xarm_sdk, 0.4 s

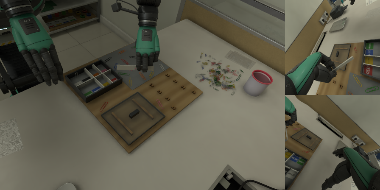R 430 9 207, 0 0 -100, 100 0 0, 96, tips 15 -12 123, 21 106 124, 4 106 125, -13 107 122, -28 104 102. L 514 286 136, 4 6 -100, -77 64 1, 0, tips 15 -40 123, 21 -54 123, 4 -54 123, -10 -40 62, -21 -39 56. Camera 892 -104 609, -43 49 -75, 64 76 13
right.set_servo_cartesian([430.3, 9.4, 207.1, -179.9, 0.0, 90.0])
right.set_gripper_position(850)
right.move_thumb(14.9, -12.0, 123.1)
right.move_index(21.1, 105.6, 124.2)
right.move_middle(3.9, 106.3, 125.3)
right.move_ring(-12.6, 106.7, 121.6)
right.move_little(-28.2, 104.3, 102.2)
left.set_servo_cartesian([514.4, 286.4, 135.7, 179.7, 4.1, -129.7])
left.set_gripper_position(0)
left.move_thumb(14.9, -39.8, 123.4)
left.move_index(21.0, -54.4, 122.7)
left.move_middle(3.6, -54.4, 122.8)
left.move_ring(-9.7, -40.1, 62.0)
left.move_little(-20.7, -39.3, 56.1)

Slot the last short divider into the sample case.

right.set_servo_cartesian([430.5, 9.2, 207.1, -180.0, 0.0, 90.0])
left.set_servo_cartesian([453.1, 195.0, 128.8, 179.6, 6.2, -157.7])
left.set_gripper_position(1)
left.move_thumb(15.6, -43.6, 122.0)
left.move_index(20.8, -51.4, 121.1)
left.move_middle(3.8, -52.5, 122.0)
left.move_ring(-9.9, -40.9, 61.6)
left.move_little(-20.2, -39.2, 56.1)
